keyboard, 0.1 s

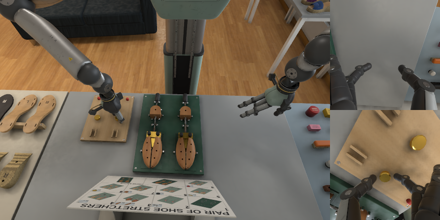R -244 752 482, 0 100 0, -66 0 75, 39, tips 0 -29 145, 23 103 129, 0 28 147, -23 98 133. L 390 637 420, 0 100 0, 100 0 -3, 62, tips 0 41 145, 23 -102 129, 0 -39 146, -23 -102 129. Base. Camera 775, -2 82 57, 100 2 0

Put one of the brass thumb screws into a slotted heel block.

R> f2
